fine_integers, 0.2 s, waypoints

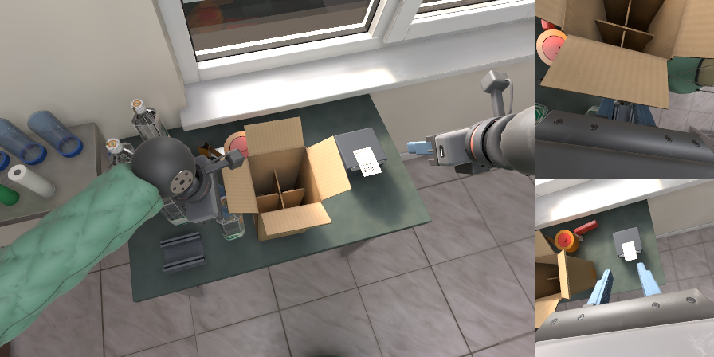R 695 -194 330, 50 0 -87, -1 -100 0, 44. L 720 194 215, -2 -32 -95, -100 7 0, 29. Base. Camera 506 178 805, 38 -13 -91, -27 -96 3
69549,-19356,33013,30339,-102,8101,4362,71986,19372,21504,19692,-21085,3210,2904,0,0,0

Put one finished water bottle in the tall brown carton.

69577,-19322,33007,30339,-103,8105,4362,71695,22445,26385,19702,-21089,3252,1951,7,-7,-8
